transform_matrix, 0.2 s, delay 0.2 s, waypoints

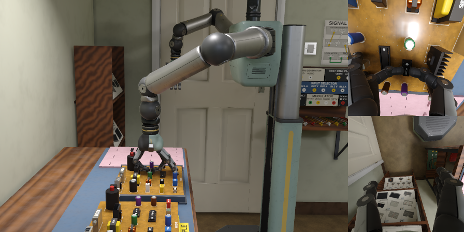R 391 -395 1023, 0 0 -100, 0 100 0, 126, tips 0 -75 145, 23 74 147, 0 74 147, -23 74 147. L 483 391 790, -1 0 -100, 100 1 -1, 9, tips 0 15 128, 23 -92 137, 0 -11 130, -23 -92 137. Base. Camera 409 1600 1237, -1 -98 -19, -100 0 1
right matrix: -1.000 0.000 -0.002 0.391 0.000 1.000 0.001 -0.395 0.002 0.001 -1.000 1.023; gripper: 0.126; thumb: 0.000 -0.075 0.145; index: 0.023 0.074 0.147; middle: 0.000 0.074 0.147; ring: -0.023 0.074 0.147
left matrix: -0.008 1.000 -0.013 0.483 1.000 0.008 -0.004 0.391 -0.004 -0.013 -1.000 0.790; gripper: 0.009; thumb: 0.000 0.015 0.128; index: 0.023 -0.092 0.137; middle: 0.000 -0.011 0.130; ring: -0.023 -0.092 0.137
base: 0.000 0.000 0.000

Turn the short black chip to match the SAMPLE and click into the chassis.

right matrix: -1.000 0.001 -0.001 0.390 0.001 1.000 0.001 -0.396 0.001 0.001 -1.000 1.023
left matrix: -0.007 1.000 -0.001 0.483 1.000 0.007 -0.004 0.391 -0.004 -0.001 -1.000 0.790; gripper: 0.011; thumb: 0.000 0.017 0.128; index: 0.023 -0.091 0.137; middle: 0.000 -0.012 0.130; ring: -0.023 -0.091 0.138
